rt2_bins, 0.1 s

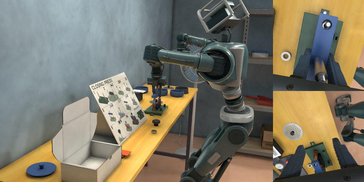R 325 -271 247, 2 14 -99, -99 15 0, 54. L 406 -32 107, 0 -22 -98, -100 0 0, 29. Base. Camera -70 1730 544, 32 -92 -22, -94 -34 3

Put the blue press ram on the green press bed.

0 128 128 128 128 128 128 129 128 128 127 128 128 128 255 128 128 128
